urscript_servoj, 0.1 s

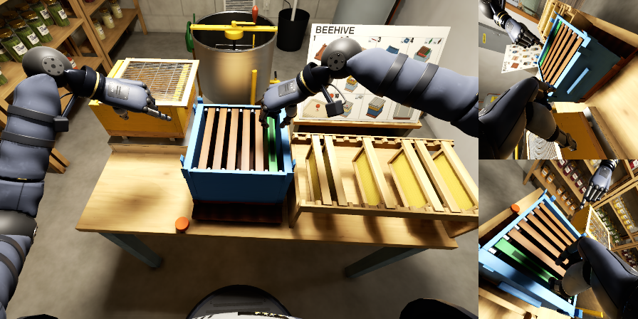R joints 82 44 -85 96 101 -56 -44, 551 -111 268, 16 -2 -99, 6 100 -1, 14, tips 14 26 124, 15 67 125, 6 43 74, -10 41 65, -21 39 59. L joints 41 35 -16 93 75 -90 -75, 581 231 276, 41 -3 -91, 7 100 0, 71, tips 15 12 123, 15 -106 124, 6 -43 74, -10 -40 67, -21 -39 59. Torso joints 699. Base. Camera 123 -2 701, 59 -2 -81, -3 -100 0
servoj([1.4270, 0.7737, -1.4761, 1.6700, 1.7610, -0.9833, -0.7593]) # right
rq_move(217) # right
set_thumb([0.014, 0.026, 0.124]) # right
set_index([0.015, 0.067, 0.125]) # right
set_middle([0.006, 0.043, 0.074]) # right
set_ring([-0.010, 0.041, 0.065]) # right
set_little([-0.021, 0.039, 0.059]) # right
servoj([0.7109, 0.6096, -0.2806, 1.6308, 1.3176, -1.5779, -1.3138]) # left
rq_move(66) # left
set_thumb([0.015, 0.012, 0.123]) # left
set_index([0.015, -0.106, 0.124]) # left
set_middle([0.006, -0.043, 0.074]) # left
set_ring([-0.010, -0.040, 0.067]) # left
set_little([-0.021, -0.039, 0.059]) # left
set_torso([0.699])
set_base([0.000, 0.000, 0.0000])

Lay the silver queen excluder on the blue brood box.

servoj([1.4437, 0.7735, -1.4646, 1.6709, 1.7716, -1.0045, -0.7512]) # right
set_thumb([0.015, 0.025, 0.124]) # right
set_index([0.015, 0.066, 0.125]) # right
set_thumb([0.015, 0.012, 0.124]) # left
set_ring([-0.010, -0.040, 0.066]) # left
set_little([-0.021, -0.039, 0.060]) # left
